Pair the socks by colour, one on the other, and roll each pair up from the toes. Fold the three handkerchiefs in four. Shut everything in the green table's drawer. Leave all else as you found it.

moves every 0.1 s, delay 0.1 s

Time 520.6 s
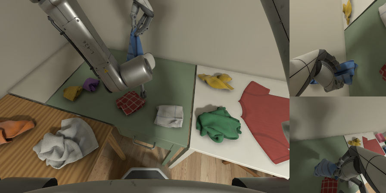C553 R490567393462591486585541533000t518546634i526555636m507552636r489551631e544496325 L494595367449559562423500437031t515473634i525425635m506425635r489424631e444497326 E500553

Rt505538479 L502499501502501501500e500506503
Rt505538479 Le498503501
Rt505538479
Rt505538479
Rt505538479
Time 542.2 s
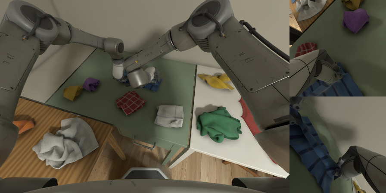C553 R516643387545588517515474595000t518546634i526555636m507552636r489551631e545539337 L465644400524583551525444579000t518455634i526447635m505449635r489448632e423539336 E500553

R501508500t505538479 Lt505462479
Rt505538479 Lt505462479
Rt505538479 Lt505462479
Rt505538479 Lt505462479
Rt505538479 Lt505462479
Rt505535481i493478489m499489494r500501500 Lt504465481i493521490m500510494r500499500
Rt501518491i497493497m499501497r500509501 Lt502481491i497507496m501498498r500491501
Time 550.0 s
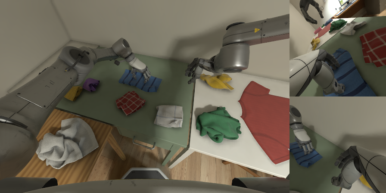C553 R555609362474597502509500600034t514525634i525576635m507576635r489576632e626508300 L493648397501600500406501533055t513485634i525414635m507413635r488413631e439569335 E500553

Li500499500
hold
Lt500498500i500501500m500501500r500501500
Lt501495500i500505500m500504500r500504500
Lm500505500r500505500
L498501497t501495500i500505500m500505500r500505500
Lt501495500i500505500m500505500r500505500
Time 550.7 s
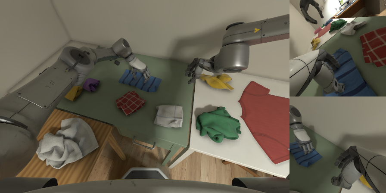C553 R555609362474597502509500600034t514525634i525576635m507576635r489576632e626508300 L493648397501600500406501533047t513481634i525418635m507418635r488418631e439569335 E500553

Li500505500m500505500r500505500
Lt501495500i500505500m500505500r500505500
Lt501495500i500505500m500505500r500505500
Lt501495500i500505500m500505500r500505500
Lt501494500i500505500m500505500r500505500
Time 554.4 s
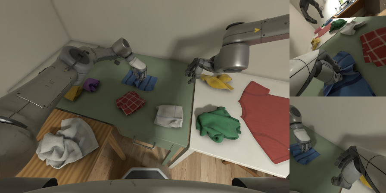C553 R555609362474597502509500600034t514525634i525576635m507576635r489576632e626508300 L493648398500600500405500533000t517459635i526445636m510444636r489449632e439569335 E500553

Lt506457477
Lt506457477
Lt506457478
Lt506457478
Lt506457478
Lt506457477
Lt506457477
Lt506457478
Lt506457478
Lt506457478
L499497497t506457478
L499491497t506457477
L498486497t506457477e497488503
L498482497t506457477
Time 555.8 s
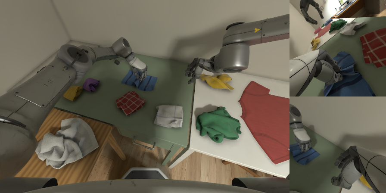C553 R555609362474597502509500600034t514525634i525576635m507576635r489576631e626508300 L493646397500600500405500533000t517459635i526445636m510444637r489449632e437565336 E500553

L499480497t506457477
L499478498t506457477
L497474499500497500500t506457477
L495469500500493500500t506457477
L492465501500491500500t506457477
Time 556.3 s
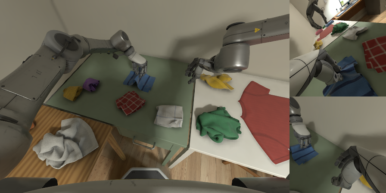C553 R555609362474597502509500600034t514525634i525576635m507576635r489576631e626508300 L492635397500600500405500530000t517459635i526445636m510444637r489449632e430552337 E500553

L489462502499491500500t506457477
L488466504499491499500t506457477
L488473504500490499500t506457477
L488482504500487500500t506457477
L488487505500484500500t506457477
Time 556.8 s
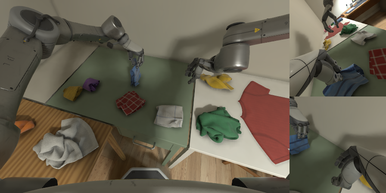C553 R556609362474597502509500600034t514525634i525576635m507576635r489576632e626508300 L487618400500600500401500512000t517459635i526445636m510444637r489449632e420539335 E500553

L488492504500482500500t506457477
L488493505500481500500t506457477
L488493506500481500500t506457477
L488494506500482500500t506457477
L489494506501482500500t506457477
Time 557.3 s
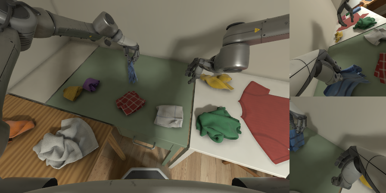C553 R556609362474597502509500600034t514525634i525576635m507576635r489576631e627508300 L481614403500600499402500478000t517459635i526445636m510444637r489449632e412532333 E500553

L488494507501481500500t506457477
L488494507500481500500t506457477
L488495508500481500500t506457477
L488496508500482500500t506457477
L488495509501482500500t506457477
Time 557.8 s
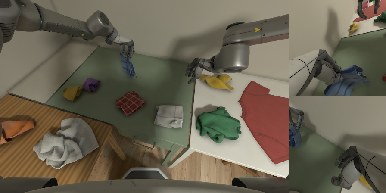C553 R556609362474597502509500600034t514525634i525576635m507576635r489576631e627508300 L475612408500600499416500446000t517459635i526445636m510444637r489449632e409525330 E500553

L487496509501481500500t506457477
L487496510500481500500t506457477
L487497510500481500500t506457477
L487497510500481501500t506457477
L487497510500482501500t506457477
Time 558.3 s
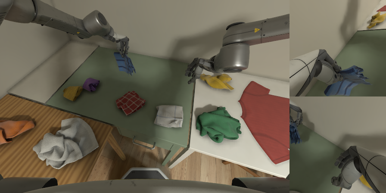C553 R556609362474597502509500600034t514525634i525576635m507576635r489576631e627508300 L468611414501600499439500420000t517459635i526445636m510444637r489449632e413516330 E500553

L487498511501482500500t506457477
L486499511501481500500t506457477
L486498511500482501500t506457477
L491498508500488501500t506457477
Lt506457477
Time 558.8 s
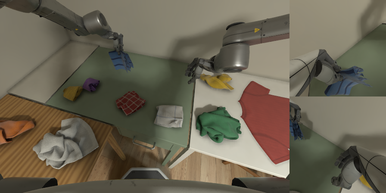C553 R556609362474597502509500600034t514525634i525576635m507576635r489576631e626508300 L461610420501600499468500405000t517459635i526445636m510444637r489449632e421511330 E500553

Lt506457477
Lt506457477
Lt506457477
L499499499501499500500t506457477
Lt506457477
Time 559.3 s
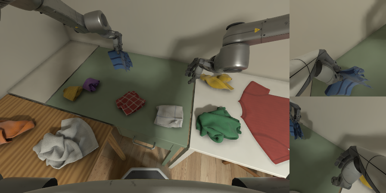C553 R556609362474597502509500600034t514525634i525576635m507576635r489576632e627508300 L461610420500600500470500405000t517459635i526445636m510444637r489449632e422511330 E500553

Lt506457477
Lt506457477
Lt506457477
Lt506457477
Lt506457477
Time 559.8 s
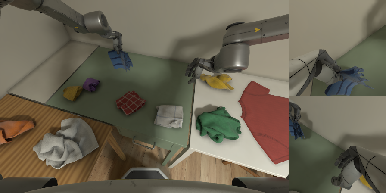C553 R556609362474597502509500600034t514525634i525576635m507576635r489576632e627508300 L461610421500600500471500404000t517459635i526445636m510444637r489449632e422511330 E500553

Lt506457477
Lt506457477
Lt506457477
Lt506457477
Lt506457477
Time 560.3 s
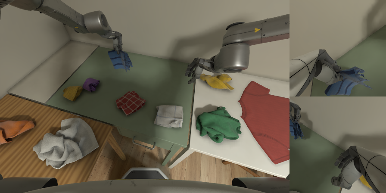C553 R556609362474597502509500600034t514525634i525576635m507576635r489576631e627508300 L461610421500600500471500404000t517459635i526445636m510444637r489449632e422511330 E500553

Lt506457477
Lt506457477
Lt506457477
Lt506457477
Lt506457477
L499502497t506457477
L499509495501501500500t506457477
L497515493502502499500t506457477
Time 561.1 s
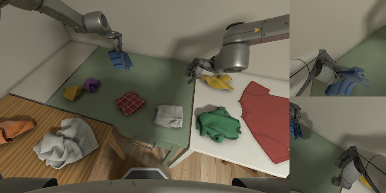C553 R556609362474597502509500600034t514525634i525576635m507576635r489576632e626508300 L461611420500600500471501404000t517459635i526445636m510444637r489449632e421512330 E500553

L496517491502502499500t506457477
L496515489502501499500t506457477
L495514486503501499500t506457477
L494513484504501499500t506457477
L494512482505501498500t506457477
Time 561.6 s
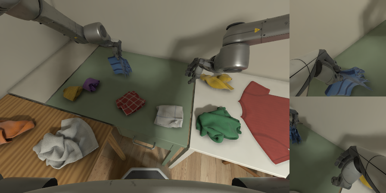C553 R556609362474597502509500600034t514525634i525576635m507576635r489576632e626508300 L459620415502600505468505405000t517459635i526445636m510444637r489449632e415516330 E500553

L493510480507501497500t506457477
L492511477507500497500t506457477e472513493
L491512475508500497500t506457477e466520491
L491515474510500496500t506457477e459530488
L491517475511500496500t506457477e457540486
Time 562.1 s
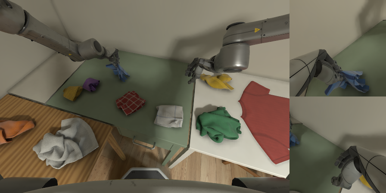C553 R556609362474597502509500600034t514525634i525576635m507576635r489576631e626508300 L455626405506598518468519407000t517459635i526445636m510444637r489449632e398522325 E500553

L491520475511500495500t506457477e457547483
L491520476511500495500t506457477e459552480
L491520476511500496500t506457477e464551479
L491518477510500496500t506457477e473546480
L493518478510500496500t506457477
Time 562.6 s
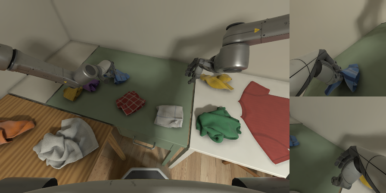C553 R556609362474597502508500600034t514525634i525576635m507576635r489576632e627508300 L451636393513592537470539413000t517459635i526445636m510444637r489449632e379546315 E500553

L494516480510500496500t506457477
L494514481508501497500t506457477
L495511484506501497500t506457477
L496509485505500497500t506457477
L497506489504500498500t506457477
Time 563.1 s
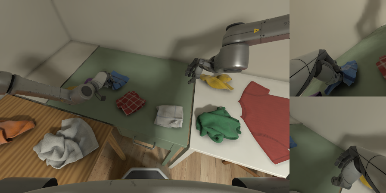C553 R556609362474597502509500600034t514525634i525576635m507576635r489576631e627508300 L448643384518585550473553420000t517459635i526445636m510444637r489449632e373558308 E500553

L498503494t506457477
Lt506457477e502501502
Lt506457477
Lt506457477
Lt506457477
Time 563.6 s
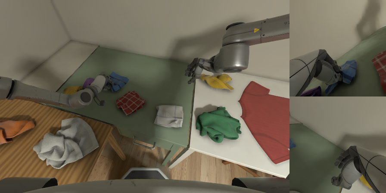C553 R556609362474597502509500600034t514525634i525576635m507576635r489576632e627508300 L447645382519583552473556421000t517459635i526445636m510444637r489449632e373559307 E500553

L500499499501500500500t505460480i493522489m496513493r500498500
L500500499t502479490i497508496m497503496r500491500
L500501499t499503498i500488501m498488499r500481500
L500500498t498515499i500482499m498486499r500480500
L500499497t497518500i499481499m498483500
L499499496t498512501i499489499m499491500r500494500
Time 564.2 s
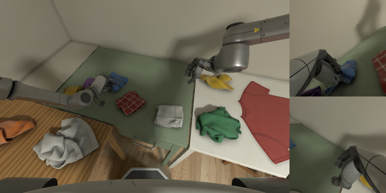C553 R556609362474597502509500600034t514525634i525576635m507576635r489576631e627508300 L447645382519583553473556422019t516467634i526431636m507431635r489428632e373560307 E500553

L499498495i499497500
L498498494t500500501
L498497493t500499500i500501500m500501500
L497496491i500501500
L497494490e497494498
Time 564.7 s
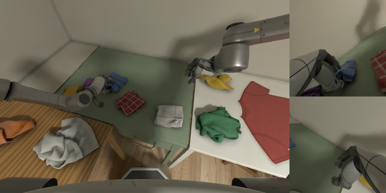C553 R556609362474597502509500600034t514525634i525576635m507576635r489576631e627508300 L447644379519583553473556422032t515474635i525425635m506425635r488425632e371559305 E500553

L497492490
L497489491
L497485490
L499481491
L501477492499500500500e494483495
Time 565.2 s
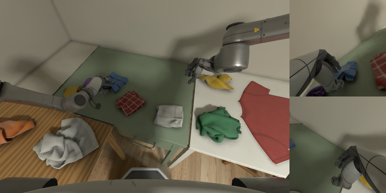C553 R556609362474597502509500600034t514525634i525576635m507576635r489576632e627508300 L445639374519583553473556422032t515473634i525425635m506426635r488425632e367554302 E500553

L503475491e496480497
L506476489498500501500
L509480487
L510483485499500501500
L512486483499500500500
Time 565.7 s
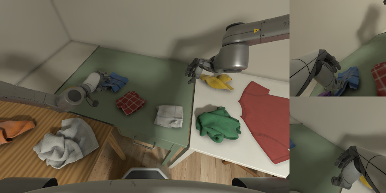C553 R556609362474597502509500600034t514525634i525576635m507576635r489576632e627508300 L447628369518584551473554420032t515473634i525425635m506426635r488425632e365546300 E500553

L514490481499500500500
L517493478499500500500e505500507
L522494474e509501511
L526493470499501501500
L529495467498500501500
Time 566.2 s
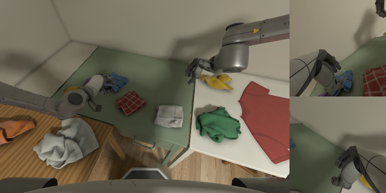C553 R556609362474597502509500600034t514525634i525576635m507576635r489576631e627508301 L457623357518585549472552419032t515473634i525425635m506426635r488425632e368547304 E500553

L532496464
L535497461499500500500e524524524
L530498467e526522523
L516499483
hold
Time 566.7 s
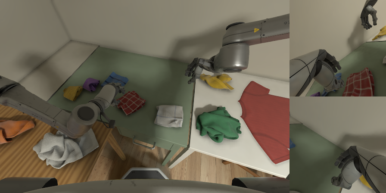C553 R556609362474597502509500600034t514525634i525576635m507576635r489576631e626508300 L472621340517586547472550418032t515473634i525425635m506426635r488425632e378557313 E500553

hold
L499499499
hold
hold
L501500500
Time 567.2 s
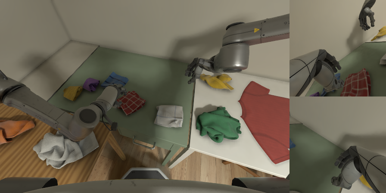C553 R556609362474597502509500600034t514525634i525576635m507576635r489576632e626508300 L473621340517586547472550418032t515473634i525425635m506426635r488425632e378557313 E500553

hold
hold
hold
B497500500
B488500500
B475500500
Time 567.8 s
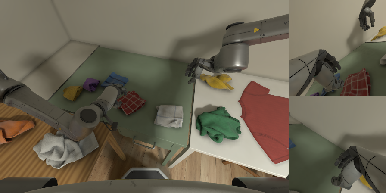C553 R556609362474597502509500600034t514525634i525576635m507576635r489576631e627508298 L473622340517587547472550418032t515473634i525425635m506426635r488425632e378557312 E500553

B461500499
B449500499
B442500499
B439500499
L500500501 B440500499
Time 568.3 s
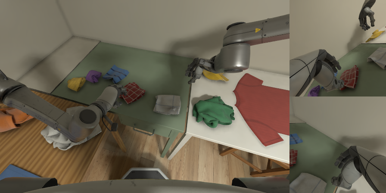C553 R556608362474597502508500600034t514525634i525576635m507576635r489576632e627508297 L473621340517586548472551418032t515473634i525425635m506426635r488425632e378557311 E500553

B443500500
B451500500
B462500499
B476500499
B490500500
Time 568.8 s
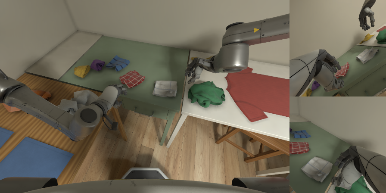C553 R556609363474597503509500600034t514525634i525576635m507576635r489576632e626508302 L473621341517586548472551418032t515473634i525425635m506426635r488425632e379557314 E500553

hold
hold
hold
hold
hold
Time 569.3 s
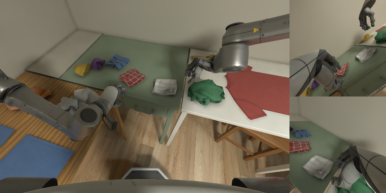C553 R556609362474597502509500600034t514525634i525576635m507576635r489576632e627508300 L473622340517586547472550418032t515473634i525425635m506426635r488425632e378557313 E500553

hold
hold
hold
hold
hold
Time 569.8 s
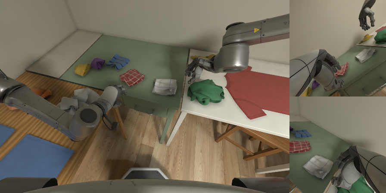C553 R556609362474597502509500600034t514525634i525576635m507576635r489576631e626508300 L473622340517586547472550418032t515473634i525425635m506426635r488425632e378557313 E500553

L507511496501500500500t501496500i500503500m500503500r500504500
L514524493502499499500t500495499i500502500m500501500
L518529493503499499500t501483496i499509498m500504499e524537510
L517528494503499499500t500499500i500502500m500502500e524532509
L516526495503499500500t500495498i500504499m500502499e522530506
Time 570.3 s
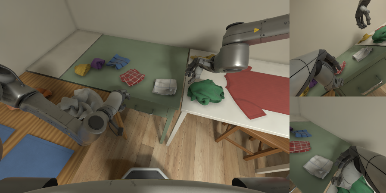C553 R556609362474597502509500600034t514525634i525576635m507576635r489576632e626508300 L479631338517585550473553420016t517462632i524432634m506429635r489429632e387571317 E500553

L515526495503499500500t501486496i499508498m500505499e520530503
L514524496503499499500t499504502i500498501m500500501e519527501
L513524498503499499500t498510503e518525500
L511523499503499499500e515522499
L510522500e514518499
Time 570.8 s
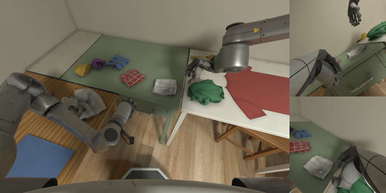C553 R556609362474597502509500600034t514525634i525576635m507576635r489576632e626508300 L486645337517582555476558422020t516467634i525430635m506430636r489429632e397586317 E500553

L508520501501500500500e512515498
L508520502501500500500e511514498
L508519503501500499500e511512499
L507518504e511511499
L507518505501500500500e511511499
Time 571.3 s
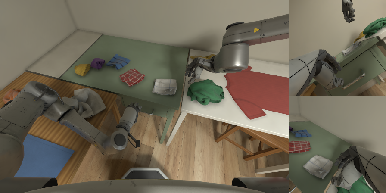C553 R556609362474597502509500600034t514525634i525576635m507576635r489576632e626508300 L491656339518580557477560423023t515469634i525430636m506430636r489429632e403593317 E500553

L507517506e511510499
L508516507501500500500e511509499
L507515507e510508499
L506514508501500499500e510508499
L505513508e509506499
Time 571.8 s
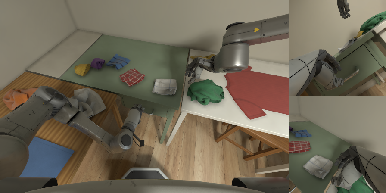C553 R556609362474597502509500600034t514525634i525576635m507576635r489576632e626508300 L495665343518579558477561424023t515469634i525430636m506430636r489429632e408598316 E500553

L503507505
hold
hold
L499499499
L499500499501499500500
hold
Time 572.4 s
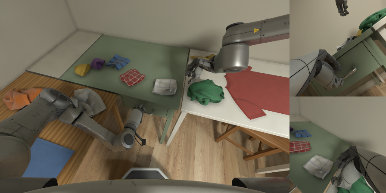C553 R555609362474597502509500600034t514525634i525576635m507576635r489576632e626508300 L496668345518579559477561425023t515469634i525430636m506430636r489429632e410599315 E500553

L500501501500500500500
L501505504
L502509505
L502509505
L501508505
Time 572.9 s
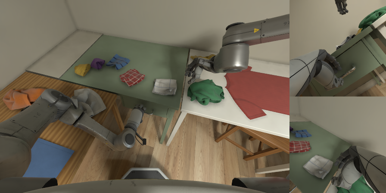C553 R556609362474597502509500600034t514525634i525576635m507576635r489576631e626508300 L497671347518579559477562425023t515469634i525430636m506430636r489429632e411601315 E500553

L501508505
L501507504e506501502
L501506504
L501505504
L501505504
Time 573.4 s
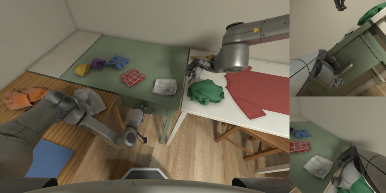C553 R555609362474597502509500600034t514525634i525576635m507576635r489576631e626508300 L498675349518579559477562425023t515469634i525430636m506430636r489429632e413602315 E500553

L500504503
L500501501
hold
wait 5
L498499499
hold
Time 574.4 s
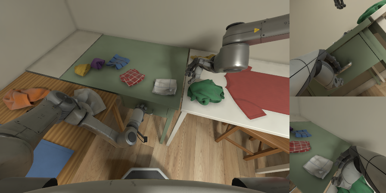C553 R556609362474597502509500600034t514525634i525576635m507576635r489576632e626508300 L498677351518579559477562425023t515469634i525430636m506430636r489429632e414602315 E500553

hold
hold
Lt501495500i500504500m500504500r500504500
Lt501494500i500506500m500506500r500506500
Lt501494500i500506500m500506500r500506500
Lt501495500i500506500m500506500r500506500
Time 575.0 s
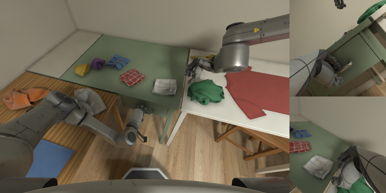C553 R555609362474597502509500600034t514525634i525576635m507576635r489576631e626508300 L498677351518579559477562425012t516464634i525435636m506435636r489435632e414602315 E500553

Lt501496500i500506500m500506500r500506500
Lt501496500i500506500m500506500r500506500
Lt501496500i500505499m500506499r500501499
L500500499t501496500i500501499
Lt501496500m500501499
